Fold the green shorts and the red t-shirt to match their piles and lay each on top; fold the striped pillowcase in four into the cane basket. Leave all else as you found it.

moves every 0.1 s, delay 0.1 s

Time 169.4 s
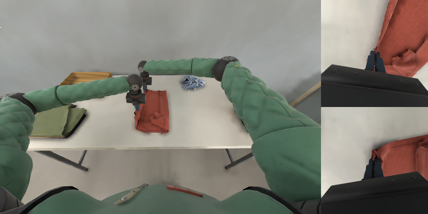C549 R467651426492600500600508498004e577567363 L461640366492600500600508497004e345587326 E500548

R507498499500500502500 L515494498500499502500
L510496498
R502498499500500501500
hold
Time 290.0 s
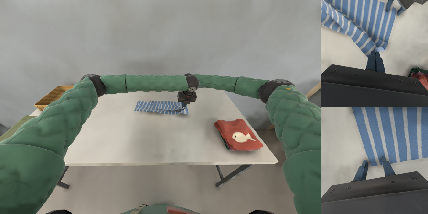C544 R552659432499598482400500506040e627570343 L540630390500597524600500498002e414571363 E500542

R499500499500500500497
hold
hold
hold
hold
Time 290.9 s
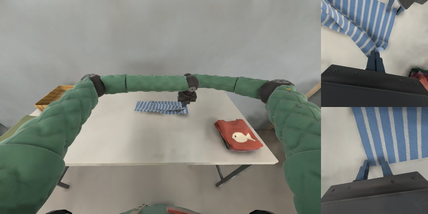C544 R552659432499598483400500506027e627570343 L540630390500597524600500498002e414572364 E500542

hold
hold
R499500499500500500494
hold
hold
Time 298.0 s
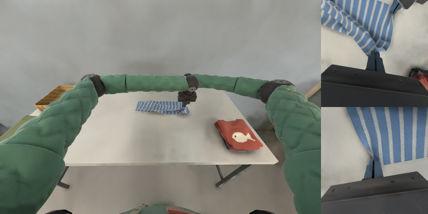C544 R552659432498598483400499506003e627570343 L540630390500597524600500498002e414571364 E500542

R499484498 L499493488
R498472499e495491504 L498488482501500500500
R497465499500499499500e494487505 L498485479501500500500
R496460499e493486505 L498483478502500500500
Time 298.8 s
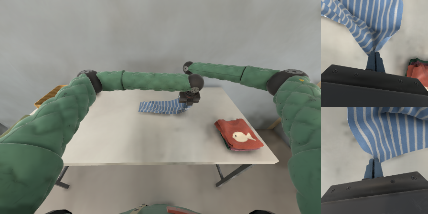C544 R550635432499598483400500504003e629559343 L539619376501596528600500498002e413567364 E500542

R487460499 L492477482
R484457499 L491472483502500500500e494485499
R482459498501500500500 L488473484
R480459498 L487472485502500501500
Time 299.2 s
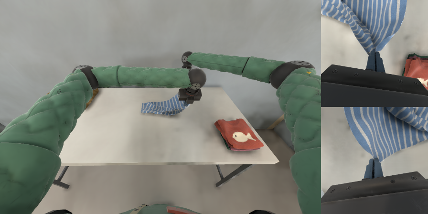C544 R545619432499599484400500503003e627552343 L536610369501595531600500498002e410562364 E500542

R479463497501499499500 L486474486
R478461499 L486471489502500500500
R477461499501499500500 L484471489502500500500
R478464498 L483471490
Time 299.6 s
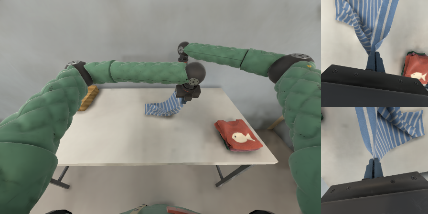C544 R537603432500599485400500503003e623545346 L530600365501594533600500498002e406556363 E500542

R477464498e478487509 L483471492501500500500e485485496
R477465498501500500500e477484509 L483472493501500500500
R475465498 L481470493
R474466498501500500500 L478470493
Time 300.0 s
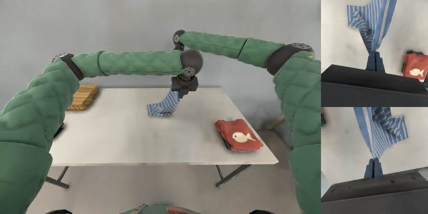C544 R528588432499599487400500502003e618537348 L523587362501594535600500498002e400548361 E500542

R472466499501500500500 L476469494501500501500e476473490
R471467498502500500500 L474470495e473465487
R470467498 L473469494e472469485
R469467498 L472469494500500500500
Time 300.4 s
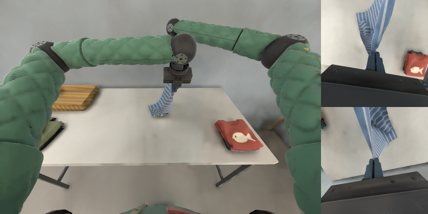C544 R517576431499599488400500502003e610531350 L514576360500593536600501497002e392537357 E500542

R469468499501500500500 L471469495
R468470499502500500500e466487509 L470470496
R467471499e465487508 L470471496501500500500
R467471498502500500500e464488508 L469472497
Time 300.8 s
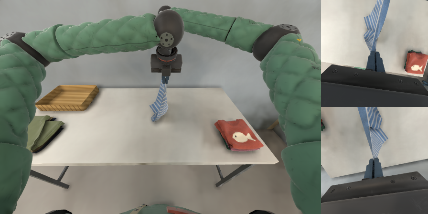C544 R504563432499599490400500502003e600524353 L502563359501593536600500497002e380529351 E500542

R468473498e463492508 L469473497
R468474499e461492507 L469475497
R468476500e459493507 L469476497e469488477
R466477499e457493506 L467476498e466481471
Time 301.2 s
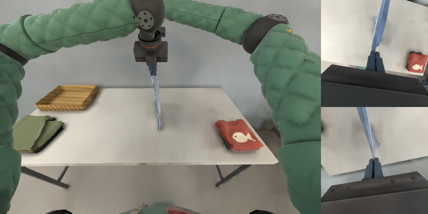C544 R489551432500600491400500502003e585517356 L487552359501593537600500497002e364523341 E500542

R466477498 L466477497e467487471
R469480498 L469480497
R473483500 L473483498
R480488500 L480487499
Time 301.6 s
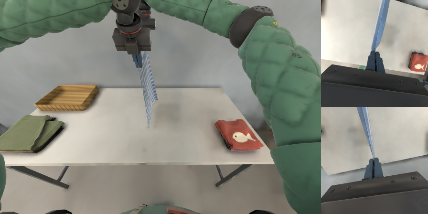C544 R477544432500600491400500502003e575513357 L475544359501593537600500497002e355519333 E500542

R487491500 L486491499
R495495499 L495495498
L500497498
hold
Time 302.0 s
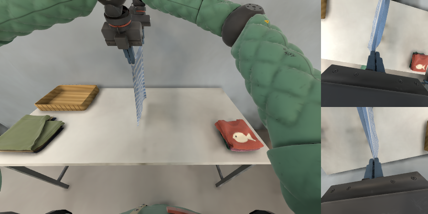C544 R472541432500600491400500502003e568512357 L470542359501593537600500497002e349519328 E500542

hold
hold
hold
hold
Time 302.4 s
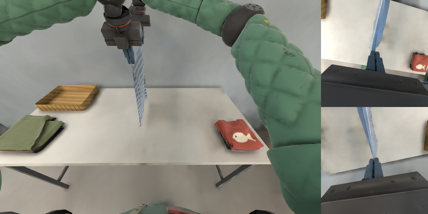C544 R471541432499600491400500502003e567512357 L470542359501593537600500497002e349519328 E500542

hold
hold
hold
hold
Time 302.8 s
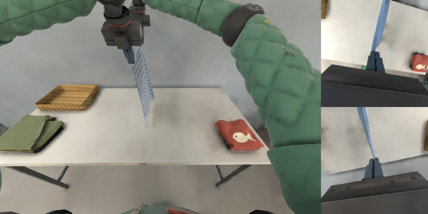C544 R471541432499600491400500502003e567512357 L470542359501593537600500497002e349519328 E500542

hold
hold
hold
hold
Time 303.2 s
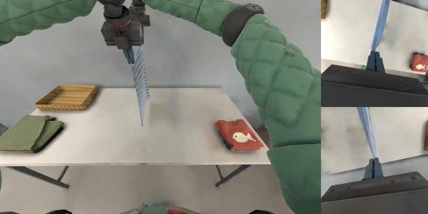C544 R471541432499600491400500502003e567512357 L470542359501593537600500497002e349519328 E500542

hold
hold
hold
hold
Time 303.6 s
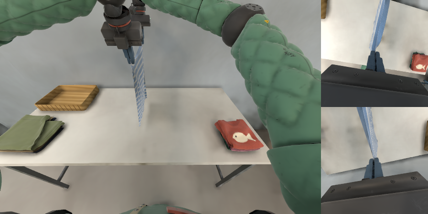C544 R471541432499600491400500502003e567512357 L470542359501593537600500497002e349519328 E500542

hold
hold
hold
hold
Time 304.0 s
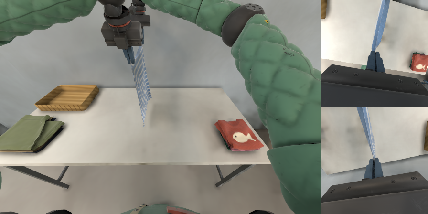C544 R471541432499600491400500502003e567512357 L470542359501593537600500497002e349519328 E500542

hold
hold
hold
hold
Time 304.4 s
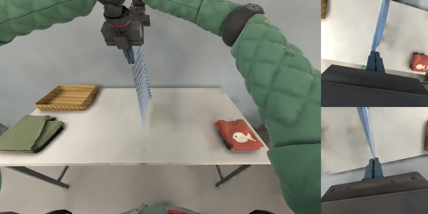C544 R471541432499600491400500502003e567512357 L470542359501593537600500497002e349519328 E500542

hold
hold
hold
hold
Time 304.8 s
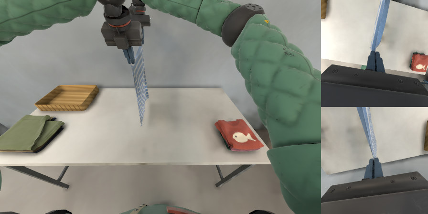C544 R471541432499600491400500502003e567512357 L470542359501593537600500497002e349519328 E500542

hold
hold
hold
hold
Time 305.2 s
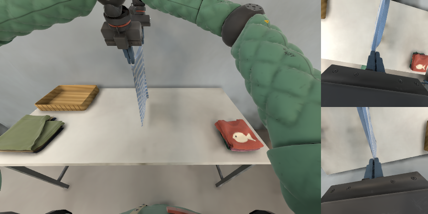C544 R471541432499600491400500502003e567512357 L470542359501593537600500497002e349519328 E500542

hold
hold
hold
hold
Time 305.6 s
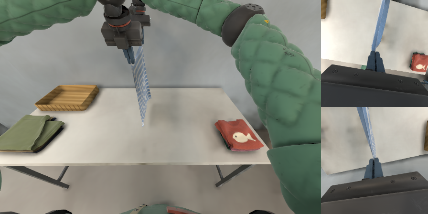C544 R471541432499600491400500502003e567512357 L470542359501593537600500497002e349519328 E500542

hold
hold
hold
hold
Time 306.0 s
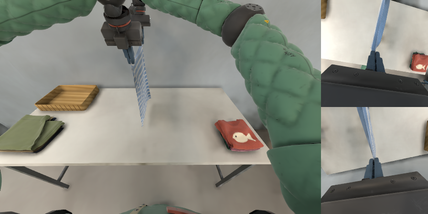C544 R471541432499600491400500502003e567512357 L470542359501593537600500497002e349519328 E500542

hold
hold
hold
hold
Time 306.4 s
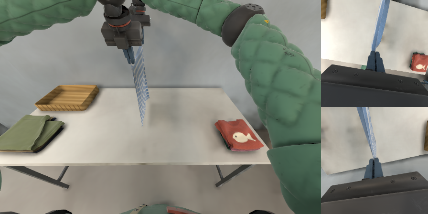C544 R471541432499600491400500502003e567512357 L470542359501593537600500497002e349519328 E500542

hold
hold
hold
hold
hold
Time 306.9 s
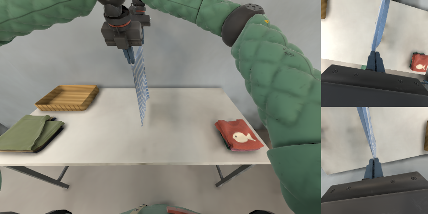C544 R471541432499600491400500502003e567512357 L470542359501593537600500497002e349519328 E500542

hold
hold
hold
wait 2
R506502499 L507502498
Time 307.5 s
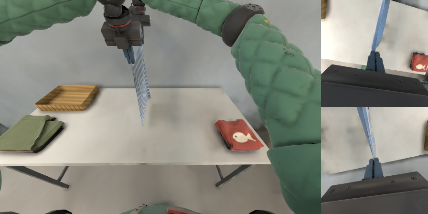C544 R471541432499600491400500502003e567512357 L470542359501593537600500497002e349519328 E500542

R512506499 L512506498
R519510500e508508502 L519510498
R523513500 L523513498
R526516499 L526516497
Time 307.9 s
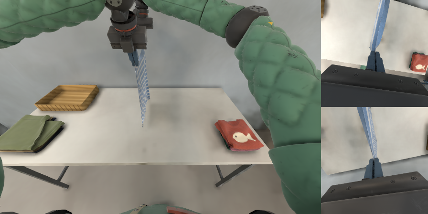C544 R476545433500600491400500502003e572513357 L474545359501593537600500498002e352519330 E500542

R527518499 L527518497
R527517500 L528518497e522506519
R527517499 L528518497499500501500e523505519
R527517498500500501500 L528517497
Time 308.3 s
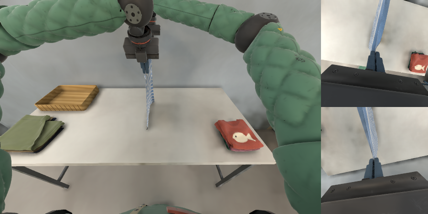C544 R486552432499600491400500502003e582517356 L484553359500593537600501498002e360521337 E500542

R528518499e519515500 L528519496499500501500
R528517500500500502500e520514499 L528518497499500502500
R527516499e519516499 L528518498
R528518499500500502500e519517499 L528519497498500501500
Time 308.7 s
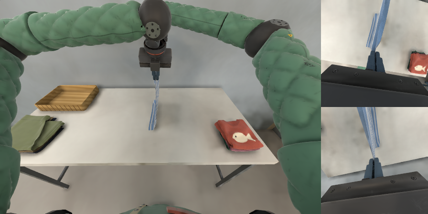C544 R497560432498600491400498502003e592521355 L495560358498593537600503498002e370521344 E500542

R527518499 L528518497498500501500
R527518499500500501500 L527518497499500502500
R527517499500500502500 L527518497499500502500
R526517499499500502500 L527519497
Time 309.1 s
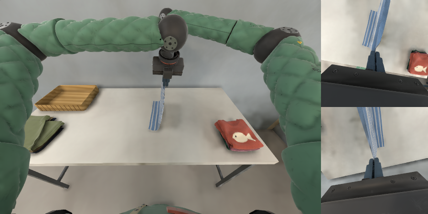C544 R507568432496599490400496502003e602526353 L505568358496593535600505498002e382523351 E500542

R526519499e516517497 L527519497498500501500
R526519499500500501500e515515497 L526519498498500502500
R525517499500500502500e516516496 L526518498
R525518499500500502500e515516496 L526519497499500501500
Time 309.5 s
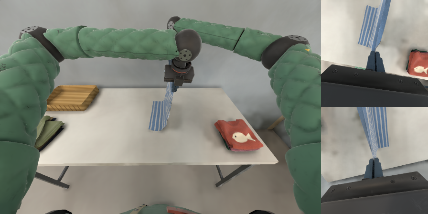C544 R518576432494599489400494502003e611531350 L515576358494594534600507498002e394525356 E500542

R525518499500500502500 L526519497499500502500
R525518499500500502500 L525520497498500502500
R524519499 L524520497
R522520499500500501500 L522521497499500501500e525513508
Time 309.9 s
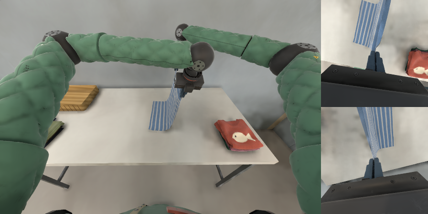C544 R528584431490599488400491502003e620537347 L526584358492594532600510498002e406529360 E500542

R521521499500500501500 L521522497499500502500
R521521499500500502500 L521522497498500501500
R520522499e508515497 L521523497498500501500
R519522499500499501500 L520523498
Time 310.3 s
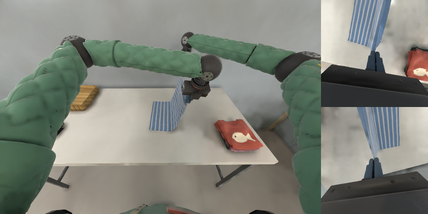C544 R537593431488599488401489503003e627543344 L534594357490595531599512498002e416533363 E500542

R519523499500499501500 L520525497499500501500
R518524499499500501500 L519525497498500501500
R517525499 L518526497
R516523499500500501500 L516524497e519517503
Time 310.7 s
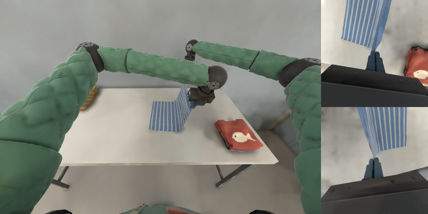C544 R544603431487598486401487502003e632547341 L542604357488595529599513498002e425539365 E500542

R513520499 L513520497499500501500
R509515499e501510499 L510515496
R506510499 L507511497
L503506497
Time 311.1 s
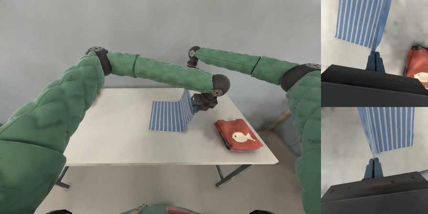C544 R549611431486598486401486502003e635551338 L547611357487595529599515498002e432543366 E500542

R500500499500500501500
hold
hold
hold
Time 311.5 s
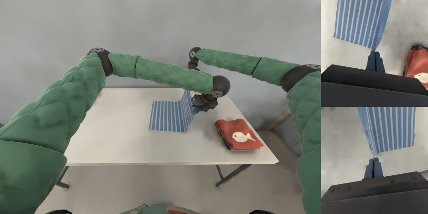C544 R550612431486598486401486502003e636552338 L548612357487595528599514498002e433544366 E500542

hold
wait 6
R493498500500500498500 L494499497499500499500
R486498500500500497500 L488499497498500497500
R478498500500500495500 L480499498498500495500
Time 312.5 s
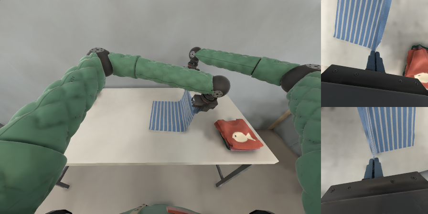C544 R549612431486598486401486502003e635552339 L547612357487595528599514498002e432544366 E500542

R474498500499500494500 L474499499498499494500
R470497500499500494500e468498520 L471499498498500494500e462509496
R469498500499500493500e465497520 L470500498498500493500
R470498500499500493500e464496519 L470500499498500493500
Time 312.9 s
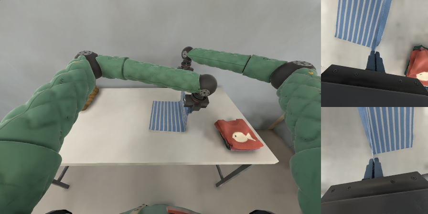C544 R540613431494598484400494502003e626551344 L538613358494596526600506498002e418547365 E500542

R469500500499500493500e462500519 L470502499498500493500
R470502502500500494500e462502518 L470503499498500494500
R469505502500500494500e461502517 L469505500499500494500
R470509502501500494500 L469510500499501494500
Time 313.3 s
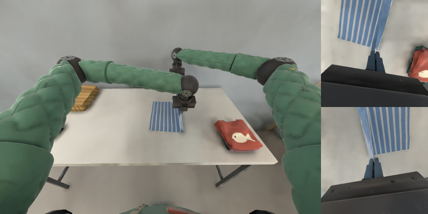C544 R528614432503598482400503502003e615549351 L526614358504597524600497498002e400551361 E500542

R471509502501501493500 L470511501500501494500
R472512502500501493500 L470513501500500494500
R473513502500500494500 L472514501499500493500
R474514502501500494500 L474515500499501493500
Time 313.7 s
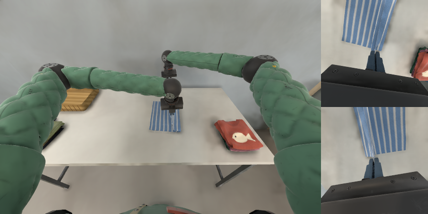C544 R517618433512598482401513503003e602549356 L514618360512596524599488497002e383557355 E500542

R476515501501500494500e459508511 L475517500499501494500e462518479
R477517501500500494500 L476518500500501495500e464518479
R479518502500501494500 L477520500500501495500e468519479
R480521501501501495500 L478522501499500494500e467520477
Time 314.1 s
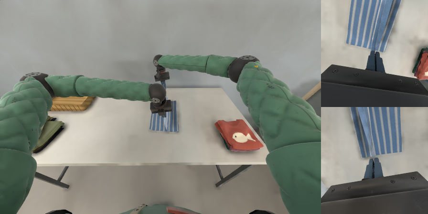C544 R506625435520596481402521503003e589551360 L503625361521595524598480496002e367564347 E500542

R481522501501500495500 L479523501499500494500e469522476
R482522501501500494500 L481524500500501494500e471521476
R482524501500500494500 L482525499500501494500e474519477
R484523501500501494500 L482525500499501494500e476518477
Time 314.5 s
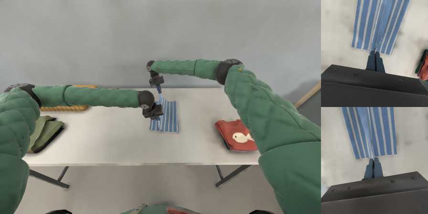C544 R498635436528594481404529504003e576555363 L494635362529593523596472496002e355571338 E500542

R485523501500501494500 L483525500499500494500e477517477
R488522500501500495500 L486523500500500494500
R489519500501500496500 L489520499500501495500
R493514500501500496500 L492516499500501496500
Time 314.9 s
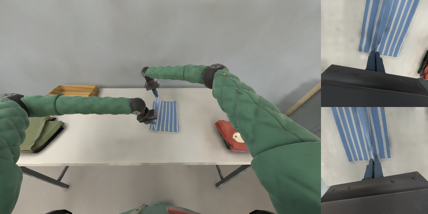C544 R492645436535591480407537505003e564561364 L487645363536590522593464496002e346577329 E500542

R496510499500500497500 L495511499
R499504499 L498506499500500499500
hold
hold
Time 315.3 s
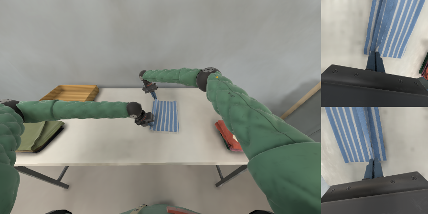C544 R490650437539590480409541505003e558565364 L485650364540589522592460495002e342580325 E500542

hold
hold
R505493499501500501500 L505493498
R510487499501500502500 L510487498500500502500
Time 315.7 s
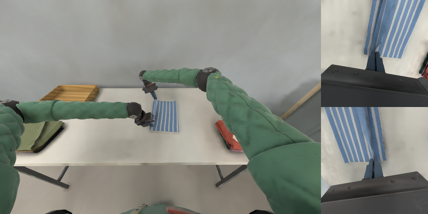C544 R489650437539590480409541505003e558565364 L485650364540589522592460495002e342580325 E500542

R517480499500500503500 L517481498500500503500
R521476498500500504500e518491500 L522477497499500504500e520490522
R526473499500500505500e524488499 L524473497500500505500e524487525
R527471498500500505500 L526472497500500505500e529485527
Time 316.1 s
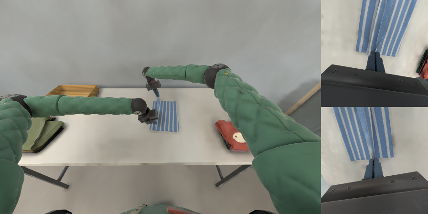C544 R498641436534592481407535505003e571558363 L493641363535591523594465495002e350576333 E500542

R527471498500500505500 L527472497500501505500e531485527
R528471498500500505500 L528472497500501505500e532483527
R528472498500500505500 L527473497500500505500
R529471498500500506500 L529472497500500505500
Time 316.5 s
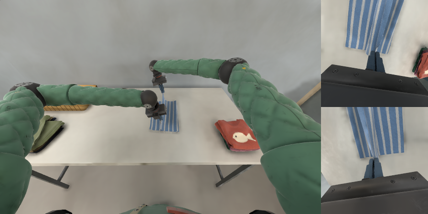C544 R507631436528594481405530505003e582553362 L502631362530593523595471494002e359570341 E500542

R530471497500500506500 L530472496500500506500
R531470498501500506500e529492492 L530471496500500507500
R532468498501500507500e530491491 L532469497500500507500
R532469497500500507500e526493492 L532470497500500507500
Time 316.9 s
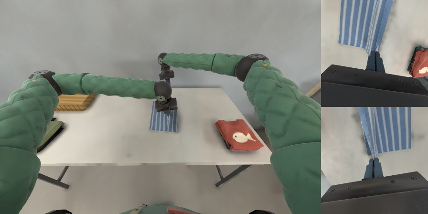C544 R519620435520596482402521505003e597549358 L514620361521595523598479495002e375562351 E500542

R532472497500500506500e525496491 L532473496500500507500
R531475498500500506500e526499489 L530476497500500506500
R528483498500500506500e522503491 L527484497500500506500
R524493498500500505500e517507493 L523493497500500505500
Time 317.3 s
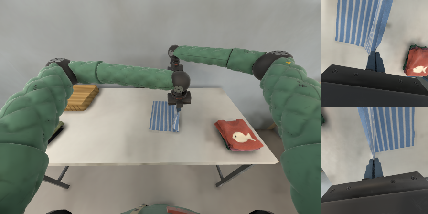C544 R532609434510598482401511505003e613544351 L527609361512596524599489495002e396550360 E500542

R519502498500500504500e511511496 L519503497499500504500
R513509499e504512499 L512510498
R501514499500500499500e491509505 L500514499500500498500
R488515500500500496500e479508510 L488515499500500495500
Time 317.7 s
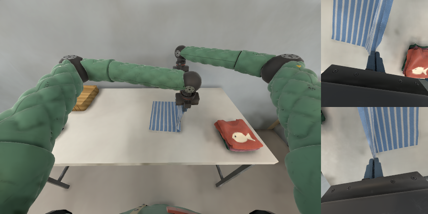C544 R538612434506598482400507505003e618546349 L533612360508597524600493495002e404550363 E500542

R477515500500500494500 L476517500499500494500
R472515501500500494500 L471517500499501494500
R472517500501500494500 L472518500499501495500e463518487
R475517500501500495500 L475519499500500495500
